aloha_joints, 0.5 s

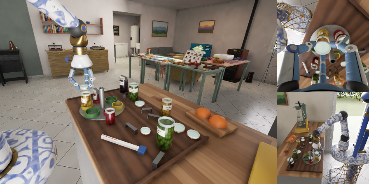R joints -47 13 -15 108 4 59 30, 400 222 136, 0 -1 -100, 100 0 0, 41, tips 0 -30 146, 25 15 146, -23 13 146. Torso joints 571. Base. Camera 244 -432 366, 54 75 -38, 81 -58 3
[-0.815, 0.235, -0.267, 1.892, 0.064, 1.026, 0.524, 0.29, 0.000, -0.030, 0.146, 0.025, 0.015, 0.146, -0.023, 0.013, 0.146, 0.571, 0.000, 0.000, 0.000]

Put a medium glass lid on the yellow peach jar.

[-0.809, 0.249, -0.264, 1.908, 0.075, 0.996, 0.514, 0.18, 0.000, -0.020, 0.142, 0.014, 0.007, 0.142, -0.011, 0.004, 0.141, 0.571, 0.000, 0.000, 0.000]
